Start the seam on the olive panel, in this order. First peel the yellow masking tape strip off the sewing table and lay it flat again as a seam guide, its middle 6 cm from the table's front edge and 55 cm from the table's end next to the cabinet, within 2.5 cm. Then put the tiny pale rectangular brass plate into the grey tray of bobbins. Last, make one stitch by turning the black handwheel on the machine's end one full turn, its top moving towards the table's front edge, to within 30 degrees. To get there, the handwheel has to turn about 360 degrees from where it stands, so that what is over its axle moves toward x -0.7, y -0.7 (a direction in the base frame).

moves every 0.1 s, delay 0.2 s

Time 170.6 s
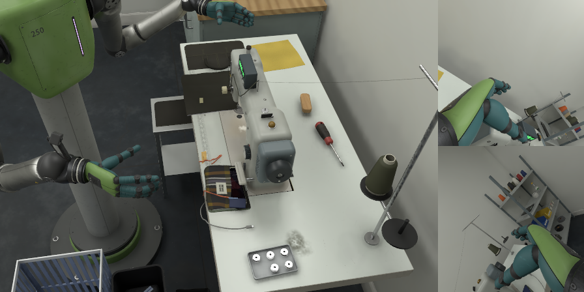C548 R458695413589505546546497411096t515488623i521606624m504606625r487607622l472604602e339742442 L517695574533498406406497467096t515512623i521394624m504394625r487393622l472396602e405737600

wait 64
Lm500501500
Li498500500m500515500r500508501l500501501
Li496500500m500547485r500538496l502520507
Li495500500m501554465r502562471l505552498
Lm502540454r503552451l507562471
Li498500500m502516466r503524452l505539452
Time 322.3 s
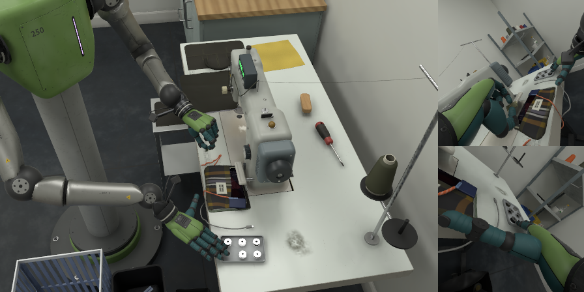C548 R488786411520597484586475456096t622501531i526636605m504653602r482645597l462624585e374724422 L495753478541581458443559557003t518467607i519443608m506455564r490458557l478459552e431739592

hold
hold
hold
hold
hold
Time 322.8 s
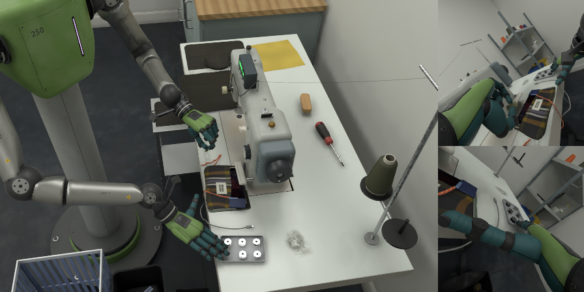C548 R488786411520597484586475456096t622501531i526636605m504653602r482645597l462624585e374724422 L495753478541581458443559557003t518467607i519443608m506456564r490458557l478459552e431739592

hold
hold
hold
hold
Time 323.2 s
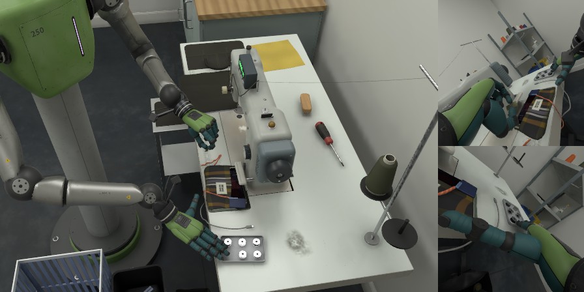C548 R488786411520597484586475456096t622501531i526636605m504653602r482645597l462624585e374724422 L495753478541581458443559557003t518467607i519443608m506455564r490458557l478459552e431739592

hold
hold
hold
hold
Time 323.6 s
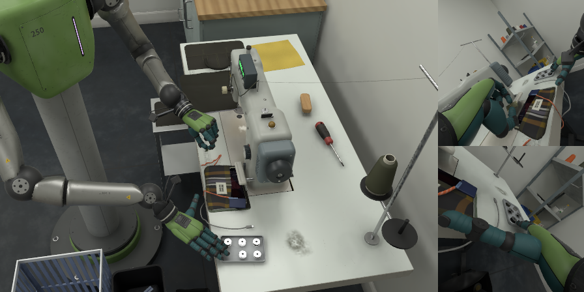C548 R488786411520597484586475456096t622501531i526636605m504653602r482645597l462624585e374724422 L495753478541581458443559557003t518467607i519443608m506455564r490458557l478459552e431739592

hold
hold
hold
hold
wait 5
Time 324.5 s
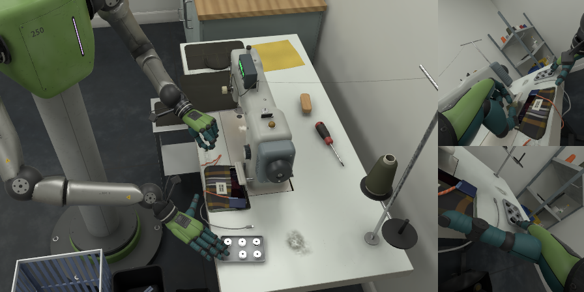C548 R488786411520597484586475456096t622501531i526636605m504653602r482645597l462624585e374724422 L495753478541581458443559557003t518467607i519443608m506456564r490458557l478459552e431739592

hold
hold
hold
hold
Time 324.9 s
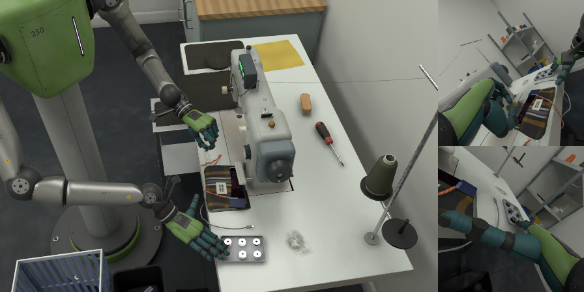C548 R488786411520597484586475456096t622501531i526636605m504653602r482645597l462624585e374724422 L495753478541581458443559557003t518467607i519443608m506455564r490458557l478459552e431739592

hold
hold
hold
hold
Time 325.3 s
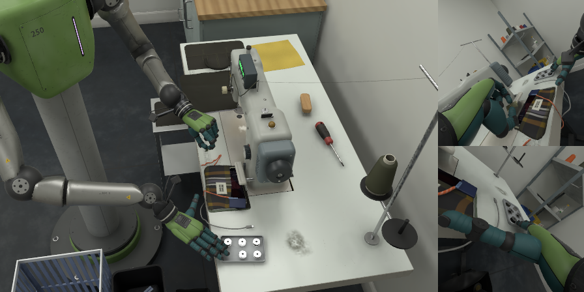C548 R488786411520597484586475456096t622501531i526636605m504653602r482645597l462624585e374724422 L495753478541581458443559557003t518467607i519443608m506455564r490458557l478459552e431739592

hold
hold
hold
hold
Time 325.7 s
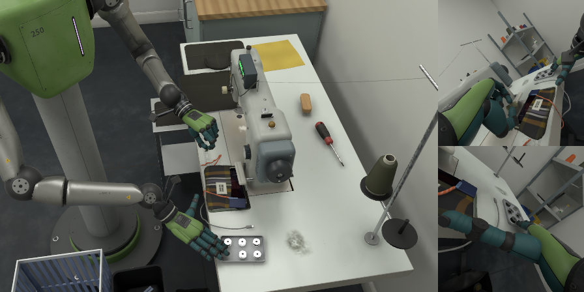C548 R488786411520597484586475456096t622501531i526636605m504653602r482645597l462624585e374724422 L495753478541581458443559557003t518467607i519443608m506455564r490458557l478459552e431739592

hold
hold
hold
hold
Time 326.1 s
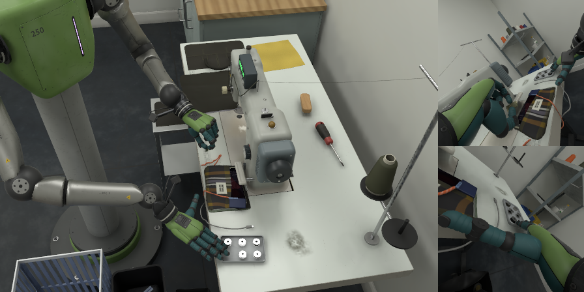C548 R488786411520597484586475456096t622501531i526636605m504653602r482645597l462624585e374724422 L495753478541581458443559557003t518467607i519443608m506455564r490458557l478459552e431739592

hold
hold
hold
hold
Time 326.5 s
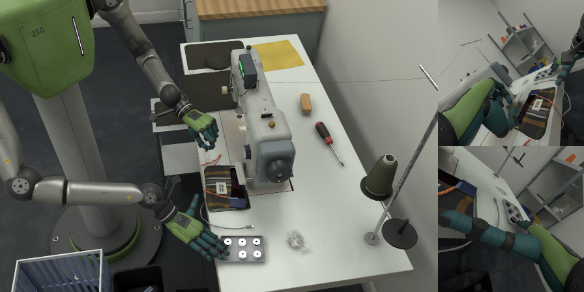C548 R488786411520597484586475456096t622501531i526636605m504653602r482645597l462624585e374724422 L495753478541581458443559557003t518467607i519443608m506455564r490458557l478459552e431739592

hold
hold
hold
hold
